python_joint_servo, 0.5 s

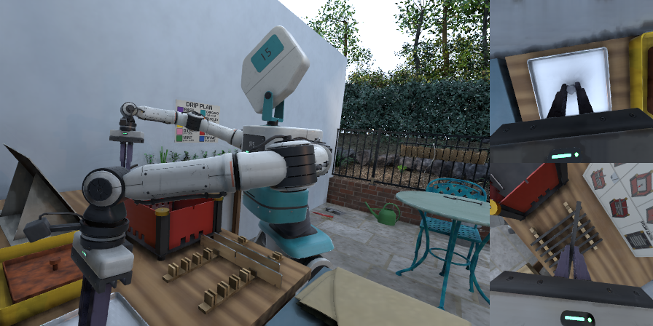R joints 111 37 -110 53 -66 91 -61, 598 -329 174, 4 13 -99, 96 -27 0, 10. L joints 95 49 -106 67 -88 75 -133, 590 410 23, 12 6 -99, 47 -88 0, 21. Torso joints 290. Base. Camera 500 822 387, -37 -92 -14, -93 36 7
right.servo_j([1.936, 0.653, -1.916, 0.926, -1.150, 1.582, -1.059])
right.gripper.move(0.010)
left.servo_j([1.661, 0.849, -1.851, 1.167, -1.531, 1.301, -2.328])
left.gripper.move(0.021)
torso.move(0.290)
base.move(0.000, 0.000, 0.000)

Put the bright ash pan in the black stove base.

right.servo_j([1.938, 0.654, -1.916, 0.927, -1.150, 1.584, -1.059])
right.gripper.move(0.000)
left.servo_j([1.826, 0.846, -1.857, 1.346, -1.499, 1.438, -2.157])
left.gripper.move(0.000)
